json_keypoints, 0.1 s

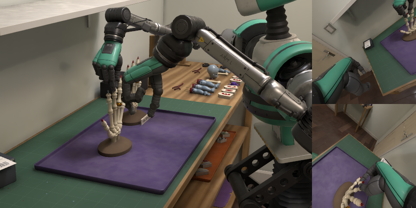R 533 -108 242, -9 -16 -98, 39 90 -18, 1, tips 15 34 125, 16 55 126, 7 45 63, -10 42 56, -22 42 51. L 459 301 304, 0 0 -100, -94 34 0, 16, tips 15 -25 125, 15 -68 125, 7 -44 74, -10 -41 66, -22 -39 60. Base. Camera 489 1299 644, -6 -95 -31, -100 5 3
{"right": {"points": [543.4, -89.2, 359.9, 529.0, -117.7, 243.8, 536.9, -99.0, 240.0], "thumb": [14.9, 34.3, 124.7], "index": [16.3, 55.1, 126.2], "middle": [6.6, 44.8, 63.0], "ring": [-9.9, 42.3, 55.9], "little": [-22.0, 41.8, 50.8]}, "left": {"points": [459.6, 301.1, 423.8, 442.3, 306.8, 303.8, 476.4, 294.3, 303.8], "thumb": [15.3, -24.8, 124.5], "index": [15.1, -68.4, 125.1], "middle": [6.6, -43.7, 74.2], "ring": [-10.1, -40.6, 66.2], "little": [-21.6, -38.7, 59.8]}, "base": [0.0, 0.0, 0.000]}

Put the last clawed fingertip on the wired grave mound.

{"right": {"points": [562.9, -93.4, 374.4, 548.1, -123.9, 258.9, 555.8, -105.8, 254.9], "thumb": [16.0, 44.7, 121.2], "index": [18.1, 44.4, 122.5], "middle": [6.5, 44.8, 62.8], "ring": [-10.0, 42.5, 55.8], "little": [-21.4, 41.4, 51.0]}, "left": {"points": [459.4, 301.0, 424.1, 442.4, 306.5, 304.1, 475.9, 294.3, 304.1], "thumb": [15.4, -24.9, 124.5], "index": [15.0, -67.4, 125.1], "middle": [6.6, -43.4, 74.0], "ring": [-10.2, -40.7, 66.3], "little": [-21.1, -39.2, 59.4]}, "base": [-0.1, -0.1, 0.000]}
